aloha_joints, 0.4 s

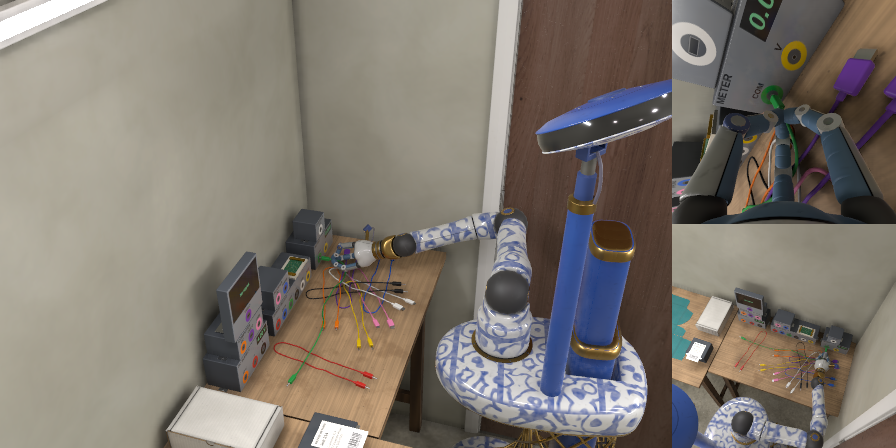R joints 97 90 73 106 20 -16 71, 593 -348 866, 92 -10 -39, -38 5 -92, 0, tips 0 -6 144, 6 3 143, -6 2 144. Torso joints 508. Base. Camera 140 1453 2189, 20 -82 -54, -98 -21 -4
[1.695, 1.563, 1.269, 1.853, 0.351, -0.280, 1.241, 0.00, 0.000, -0.006, 0.144, 0.006, 0.003, 0.143, -0.006, 0.002, 0.144, 0.508, 0.000, 0.000, 0.000]

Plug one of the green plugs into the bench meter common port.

[1.684, 1.557, 1.270, 1.842, 0.358, -0.279, 1.243, 0.29, 0.000, 0.022, 0.122, -0.028, -0.016, 0.108, 0.028, -0.016, 0.107, 0.508, 0.000, 0.000, 0.000]
